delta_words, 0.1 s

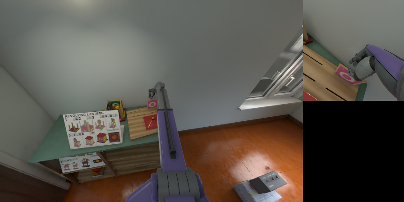R -11 674 857, -16 98 -7, -36 1 93, 14, tips 15 33 122, 24 62 123, 6 63 123, -8 32 78, -18 32 70. Base. Camera 860, 0 65 76, 100 0 0

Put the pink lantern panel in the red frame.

R right 19 down 1 away 5 cw 3 tipleft 1 open 1t500500500i500500500m500500500r500500500l500500501
